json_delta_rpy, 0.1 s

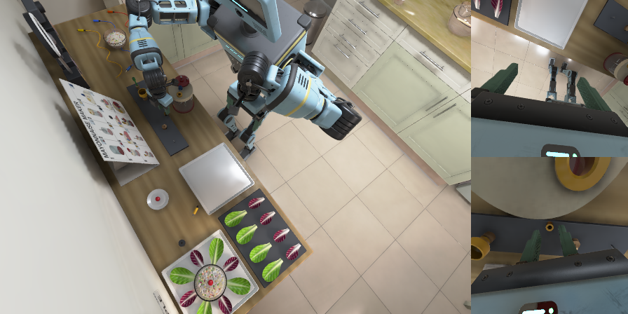R 511 -136 907, 0 -1 -100, -14 99 -1, 33. L 413 240 1183, 0 0 -100, 0 -100 0, 110. Base. Camera 774 469 1819, -34 -20 -92, -70 71 10

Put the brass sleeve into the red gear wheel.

{"right": {"position": {"x": 0.1, "y": 0.0, "z": -2.0}, "rotation": {"roll": 0.0, "pitch": 0.0, "yaw": -0.9}}}
